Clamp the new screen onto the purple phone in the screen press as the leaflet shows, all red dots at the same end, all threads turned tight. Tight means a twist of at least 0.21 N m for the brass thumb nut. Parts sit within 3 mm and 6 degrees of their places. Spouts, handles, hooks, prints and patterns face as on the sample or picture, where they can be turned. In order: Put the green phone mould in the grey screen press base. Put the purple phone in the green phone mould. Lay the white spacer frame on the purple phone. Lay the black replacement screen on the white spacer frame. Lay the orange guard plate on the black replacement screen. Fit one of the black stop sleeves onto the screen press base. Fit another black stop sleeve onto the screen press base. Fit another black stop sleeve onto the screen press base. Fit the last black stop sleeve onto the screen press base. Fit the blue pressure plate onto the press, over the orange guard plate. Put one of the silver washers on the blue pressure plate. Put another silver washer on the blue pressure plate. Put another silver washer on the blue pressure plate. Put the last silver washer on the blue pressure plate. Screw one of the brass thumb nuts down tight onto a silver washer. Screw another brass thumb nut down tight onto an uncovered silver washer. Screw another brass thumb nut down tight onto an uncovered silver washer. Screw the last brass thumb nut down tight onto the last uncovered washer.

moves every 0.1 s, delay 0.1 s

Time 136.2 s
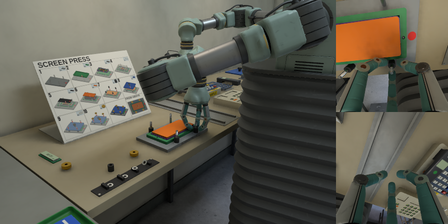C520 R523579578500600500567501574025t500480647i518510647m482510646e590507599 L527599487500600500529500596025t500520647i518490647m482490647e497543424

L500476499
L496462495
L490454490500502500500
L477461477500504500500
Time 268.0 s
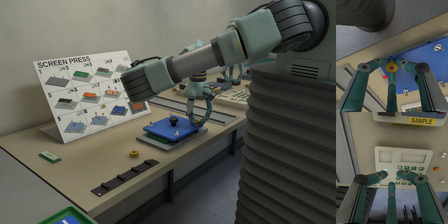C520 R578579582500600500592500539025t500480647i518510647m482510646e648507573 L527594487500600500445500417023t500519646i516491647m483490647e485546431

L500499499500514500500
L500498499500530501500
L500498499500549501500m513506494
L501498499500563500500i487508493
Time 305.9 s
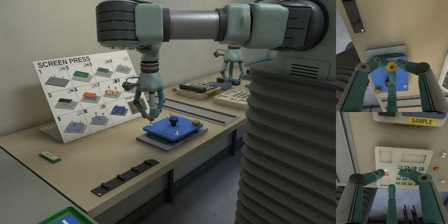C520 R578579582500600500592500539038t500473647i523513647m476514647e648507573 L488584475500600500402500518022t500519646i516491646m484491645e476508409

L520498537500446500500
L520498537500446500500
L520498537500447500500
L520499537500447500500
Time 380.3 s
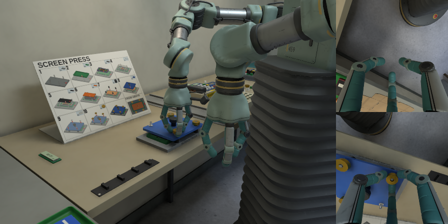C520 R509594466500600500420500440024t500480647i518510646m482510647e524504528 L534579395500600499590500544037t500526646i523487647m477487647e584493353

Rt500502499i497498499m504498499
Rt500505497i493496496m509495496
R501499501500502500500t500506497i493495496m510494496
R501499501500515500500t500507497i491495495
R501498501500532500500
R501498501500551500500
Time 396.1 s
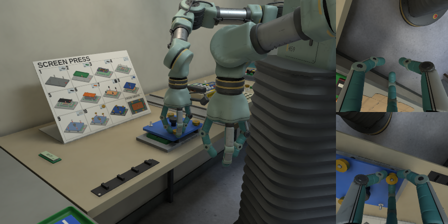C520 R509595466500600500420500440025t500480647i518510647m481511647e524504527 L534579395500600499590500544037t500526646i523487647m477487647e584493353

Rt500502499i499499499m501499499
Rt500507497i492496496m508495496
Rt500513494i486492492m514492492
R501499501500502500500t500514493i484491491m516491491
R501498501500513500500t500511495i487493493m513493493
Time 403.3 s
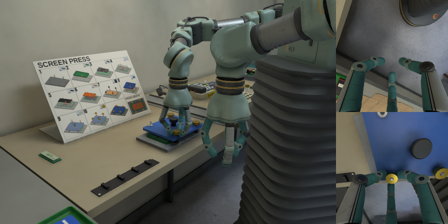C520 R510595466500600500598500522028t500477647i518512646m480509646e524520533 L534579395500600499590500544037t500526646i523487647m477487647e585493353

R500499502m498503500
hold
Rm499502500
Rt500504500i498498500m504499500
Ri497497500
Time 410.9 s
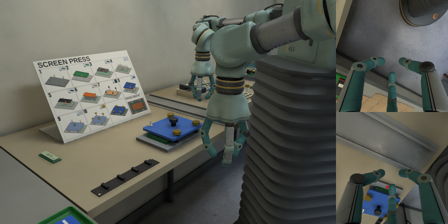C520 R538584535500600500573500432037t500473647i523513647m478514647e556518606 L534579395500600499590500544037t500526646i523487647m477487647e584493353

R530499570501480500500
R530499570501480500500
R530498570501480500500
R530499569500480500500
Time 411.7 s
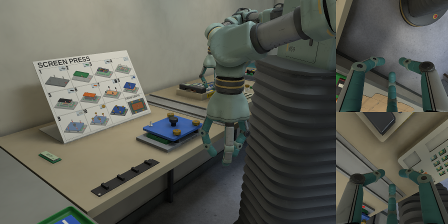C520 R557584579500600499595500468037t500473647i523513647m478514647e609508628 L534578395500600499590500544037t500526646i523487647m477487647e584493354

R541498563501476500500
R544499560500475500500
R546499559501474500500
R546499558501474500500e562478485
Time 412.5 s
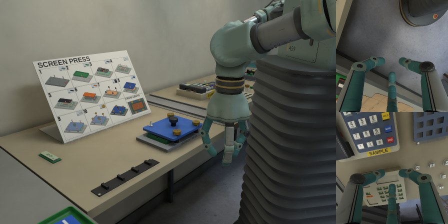C520 R582584615500600500598500517037t500473647i523513647m477514647e646497622 L534578395500600499590500544037t500526646i523487647m477487647e584493354

R547499557501474500500e529486484
R547499557501474500500e524490486
R547498557501474500500e520492488
R547498557500474500500
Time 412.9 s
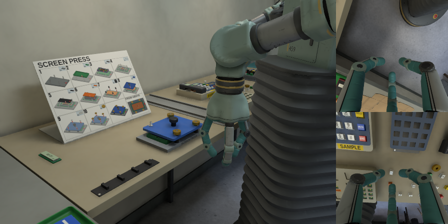C520 R596584633500600500590500544037t500473647i523513647m478514647e656492616 L534579395500600499590500544037t500526646i523487647m477487647e584493354

R547498557500474500500
R546501556500474500500
R543510552501476500500
R538521545501478500500
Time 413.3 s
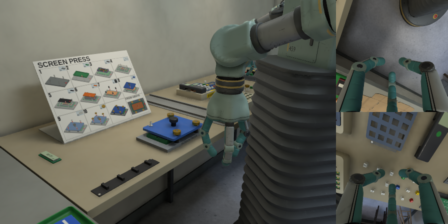C520 R611584651500600499575500567037t500473647i523513647m477514647e660491614 L534578395500600499590500544037t500526646i523487647m477487647e584493354

R527528532501484500500e498527506
R516530518
R507522508
R503512502
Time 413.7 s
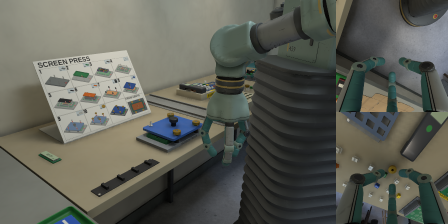C520 R621592663500600500561500580037t500473647i523513647m477514647e659498616 L534578395500600499590500544037t500526646i523487647m477487647e584493354

hold
hold
hold
hold
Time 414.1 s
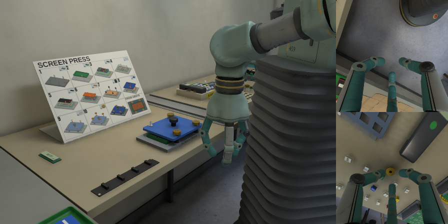C520 R621595663500600500560500580037t500473647i523513647m477514647e659500616 L534578395500600499590500544037t500526646i523487647m477487647e584493354

hold
hold
R500498498
hold
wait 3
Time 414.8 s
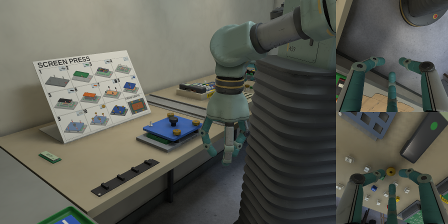C520 R621595663500600500560500580037t500473647i523513647m477514647e659500616 L534578395500600499590500544037t500526646i523487647m477487647e584493354

R503508498t500499500i501501500m499500500
R504516497
R504521497
R503521497
R501518498
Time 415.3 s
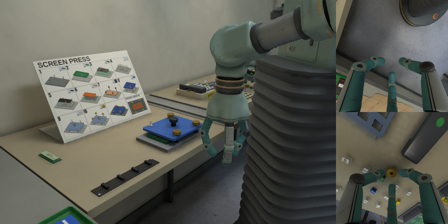C520 R622599663500600500560500580038t500472647i524514647m477514647e659502617 L534578395500600499590500544037t500526646i523487647m477487647e584493354

R501514499
R501509500500500501500
R501504500
hold
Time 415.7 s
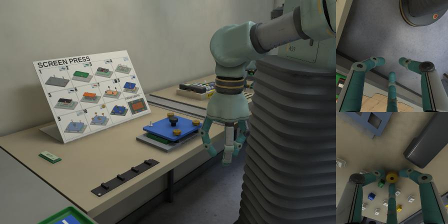C520 R622605662500600500560500580039t500472647i524514647m477514647e658506617 L534578395500600499590500544037t500526646i523487647m477487647e584493354

hold
hold
Rt500506500i495497500m505497500
hold
Rt500506500i495497500m505497500
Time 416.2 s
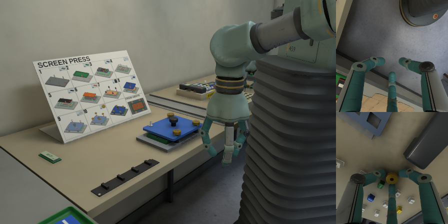C520 R622605662499600500560500580033t500475647i522513647m479513647e658506617 L534578395500600499590500544037t500526646i523487647m477487647e584493354

Rt500506500i495497500m505497500
Rt500506500i495497500m505497500
Rt500503500i495497500m503498500
Rt500504498i496497498m505497497
Rt500508496i490494494m510494494
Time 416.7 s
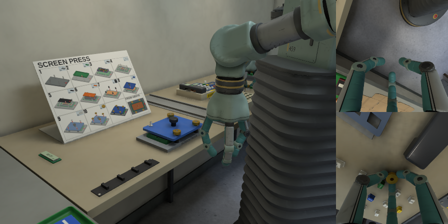C520 R622605662499600500560500580023t500481648i517510648m483510648e658506617 L534578395500600499590500544037t500526646i523487647m477487647e584493354

Rt500512494i486492491m515491491
hold
R501495499i487492493m513491493
R501488499
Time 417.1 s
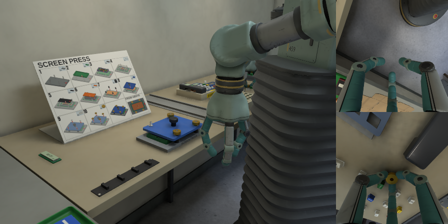C520 R622605662499600500560500580021t500482647i516510646m484510646e658506617 L534578395500600499590500544037t500526646i523487647m477487647e584493354

R501475499
R501461499e507476494
R496450493500497500500e507469493
R487447480500492500500
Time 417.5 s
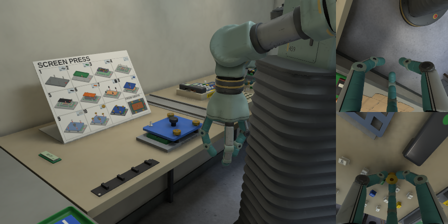C520 R622599662499600500560500580021t500481647i516510646m484510646e659502616 L534578395500600499590500544037t500526646i523487647m477487647e584493354

R476455466500486500500
R467470453500481500500
R461484445500478500500
R458493441500476500500e490487502
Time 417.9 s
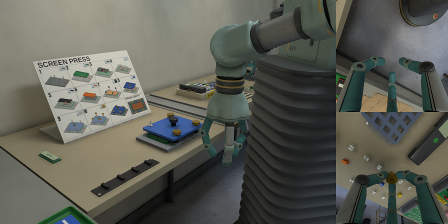C520 R615585654500600500550500587021t500481647i516510646m484510646e661491614 L534578395500600499590500544037t500526646i523487647m477487647e584493354

R456497440499476500500e486493506
R456498439499475500500e481496509
R456498439499475500500e476498512
R456498439500475501500
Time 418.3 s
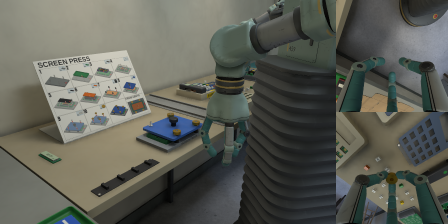C520 R601584636500600500526500597021t500481647i516510646m484510646e657487615 L534578395500600499590500544037t500526646i523487647m477487647e584493354

R456498439500476501500
R456498439500476501500
R456499439500475500500e453511520
R457499439500475500500
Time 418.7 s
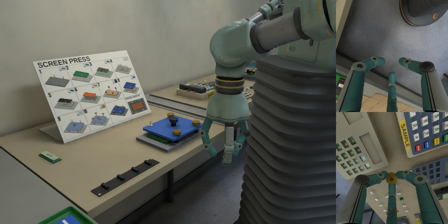C520 R587584617500600500499500600021t500481647i516510646m484510646e647487620 L534578395500600499590500544037t500526646i523487647m477487647e584493354

R456499439499475500500i488491494m512490493
R456498439499476501500
R456498439499476501500
R456498439500476501500
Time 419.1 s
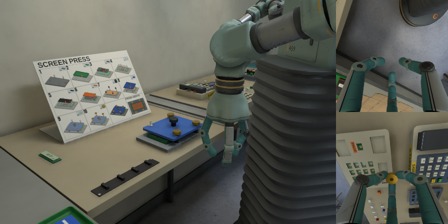C520 R571584596500600500469500595021t500481647i516509646m484509646e624495627 L534578395500600499590500544037t500526646i523487647m477487647e584493354

R457498439500475500500
R457498438500475500500
R456498439499475501500
R456498439499476501500
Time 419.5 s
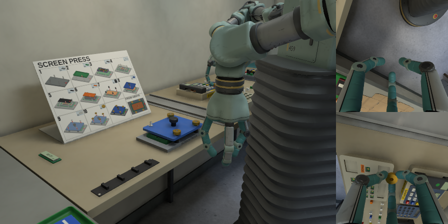C520 R557584577500600500445500583021t500481647i516509646m484509646e599507627 L534578395500600499590500544037t500526646i523487647m477487647e584493354

R456498439500476501500
R456498439500476501500e418539464
R456498438500475500500
R456498439500475500500
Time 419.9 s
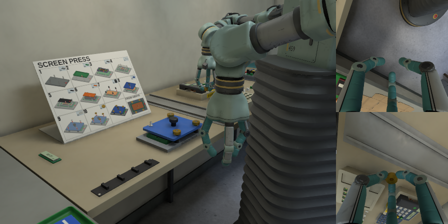C520 R542584558500600499425500566021t500481647i516509646m484509646e574520618 L534578395500600499590500544037t500526646i523487647m477487647e584493354

R456498439500475500500
R457498439500476501500
R457498439500476501500
R457498440500475501500
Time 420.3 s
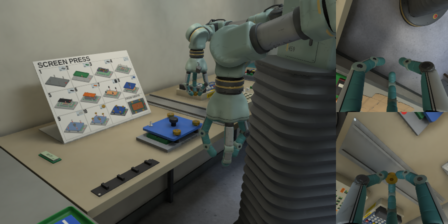C520 R530583541500600499411500546021t500481647i516509646m484509646e558525606 L534579395500600499590500544037t500526646i523487647m477487647e584493354

R456497440500475501500
R456497440500475501500
R456498440500476501500
R456498440500476501500
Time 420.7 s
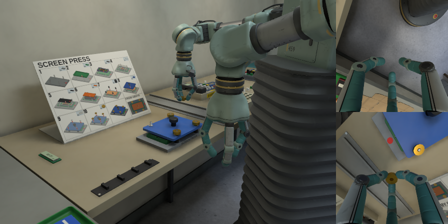C520 R515583523500600500402500521021t500481647i516509646m484509646e541525589 L534579395500600499590500544037t500526646i523487647m477487647e584493353

R456498440500476501500
R457498440500475501500
R457498440500475501500t500513494i489491494m512491494
R458498442500476501500e481494428
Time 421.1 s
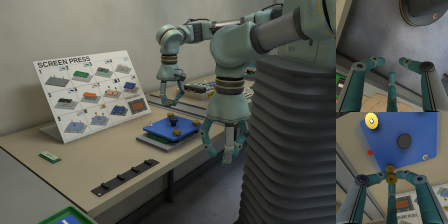C520 R501583504500600500400500494021t500481647i516509646m484509646e530522568 L534579395500600499590500544037t500526646i523487647m477487647e584493353

R464502451500480501500
R474509465500485501500
R485512480
R494510491499495501500
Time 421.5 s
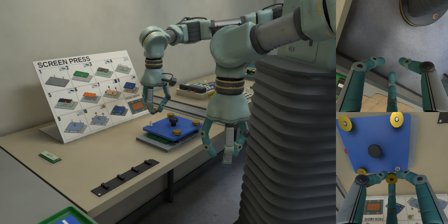C520 R489584487500600500404500472021t500481647i516509646m484509647e525521548 L534579394500600499590500544037t500526646i523487647m477487647e584493353

hold
hold
R501499501500500500500
hold
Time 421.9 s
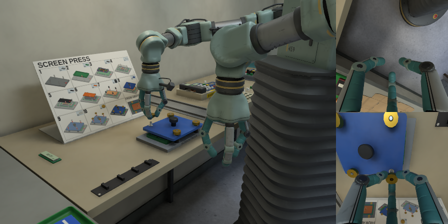C520 R487587485499600499406499467021t500481647i516509646m484509647e525522545 L534578395500600499590500544037t500526646i523487647m477487647e584493353

hold
hold
R500505502
R500511503500501500500
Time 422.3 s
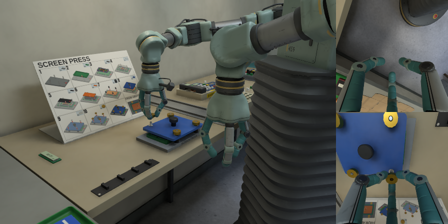C520 R487587484500600500405500467021t500481647i516509646m484509647e525522545 L534579395500600499590500544037t500526646i523487647m477487647e584493353

R500514503
R501511503
R501506502500500500500
hold
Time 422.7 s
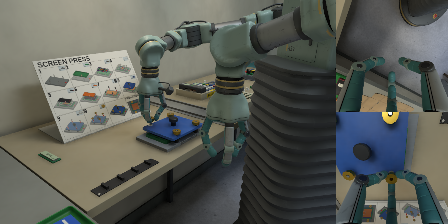C520 R486591485500600500405500468021t500481647i516509646m484509647e525524544 L534579395500600499590500544037t500526646i523487647m477487647e584493353

hold
hold
R501499501
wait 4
R502498502
hold
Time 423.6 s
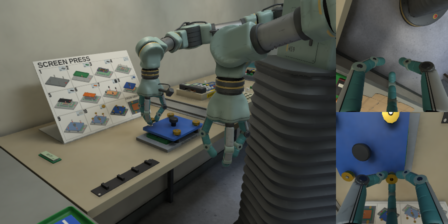C520 R486592485500600500405500468021t500481647i516509646m484509647e525525544 L534579395500600499590500544037t500526646i523487647m477487647e584493353

hold
hold
R502502501
R502505501500503500500
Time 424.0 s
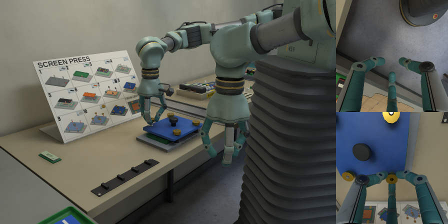C520 R487592485500600500405500468021t500481647i516509646m484509647e525525545 L534579395500600499590500544037t500526646i523487647m477487647e584493353

R502506501500515500500
R502504501500532500500
R502501501500551500500e503515496
R502499501500565500500
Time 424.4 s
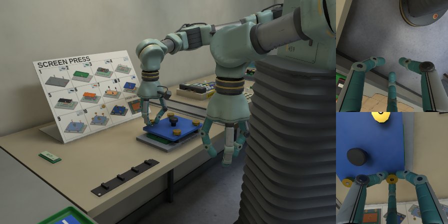C520 R487594485500600500401500486021t500482646i516509647m484510647e525526544 L534579395500600499590500544037t500526646i523487647m477487647e584493353

R502499501500573500500
R502499501500577500500m511488493
R502499501499579500500e504519495
R502499501499580500500
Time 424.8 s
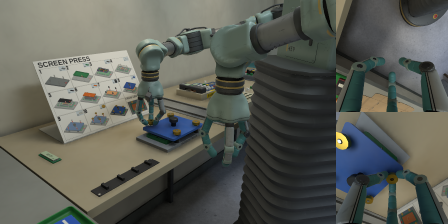C520 R486594485500600500419500559021t500482646i517509647m484510647e526531544 L534579395500600499590500544037t500526646i523487647m477487647e584493353

R502499501500580500500
R502499501500579500500
R502499501500578500500
R502499501500577500500e503510494
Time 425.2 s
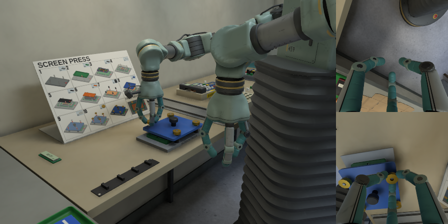C520 R487594485500600500503500600021t500482647i517509647m484510647e528537543 L534579395500600499590500544037t500526646i523487647m477487647e585493353

R502499501500576500500e502506495
R502499501500576500500i487493494m510489494e501503496
R502499501500576500500e500501497
R502499501500576500500e499500497
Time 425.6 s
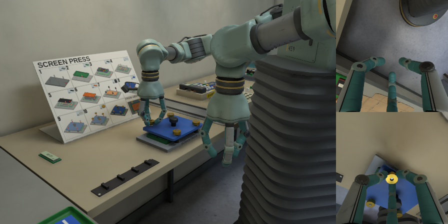C520 R487594485500600500568500573021t500481647i517509647m485510647e528539543 L534579395500600499590500544037t500526646i523487647m477487647e584493353

R502499501500575500500
R502499501500575500500e500500497
R502499501500575500500e500500497
R502499501500575500500e499498497
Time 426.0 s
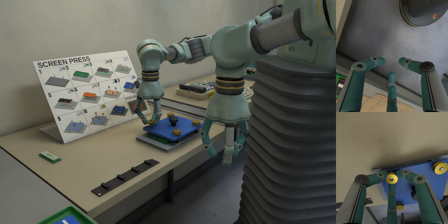C520 R487594485500600500600500501021t500481647i516509647m484509647e528539543 L534579395500600499590500544037t500526646i523487647m477487647e585493353

R502499501500576500500
R501499501500576500500e500500496
R501499501500576500500e500499497
R501499501500575500500
